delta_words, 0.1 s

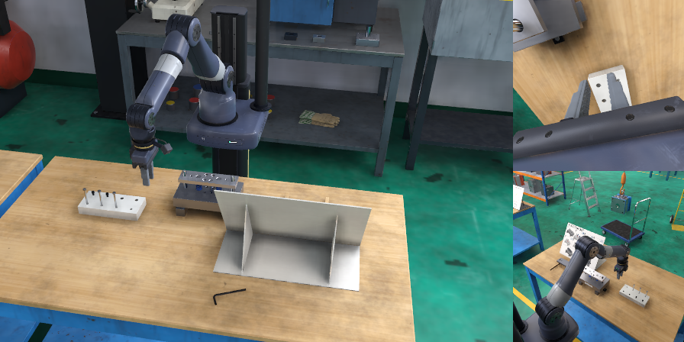R -324 1012 1442, 1 100 1, -17 1 -99, 28. Base. Camera 1969, 1 56 83, 100 -2 0

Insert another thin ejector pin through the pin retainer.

R left 49 down 2 near 7 tipaway 0 B500500500
